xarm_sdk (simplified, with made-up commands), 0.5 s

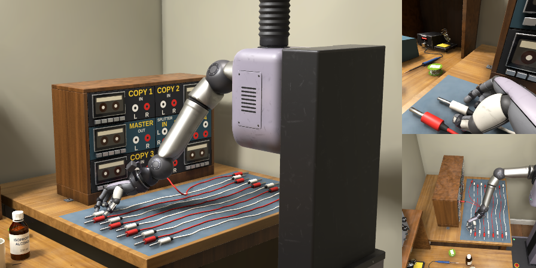R 540 122 812, -1 68 -73, 100 1 0, 14, tips 13 21 104, 13 58 105, 5 36 62, -8 34 55. Base. Camera -802 1023 1334, 71 -68 -19, -69 -73 0
arm.set_servo_cartesian([540.2, 122.1, 811.8, 179.8, -43.2, 90.9])
arm.set_gripper_position(149)
arm.move_thumb(12.5, 20.6, 104.2)
arm.move_index(12.7, 58.3, 105.1)
arm.move_middle(5.2, 36.4, 62.0)
arm.move_ring(-8.5, 34.0, 55.4)
base.move(0.0, 0.0, 0.0)

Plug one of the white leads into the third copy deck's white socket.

arm.set_servo_cartesian([539.9, 122.8, 811.4, 179.7, -43.2, 91.0])
arm.set_gripper_position(74)
arm.move_thumb(12.7, 25.8, 104.2)
arm.move_index(12.8, 53.0, 105.1)
arm.move_middle(5.1, 36.4, 62.1)
arm.move_ring(-8.5, 34.0, 55.5)
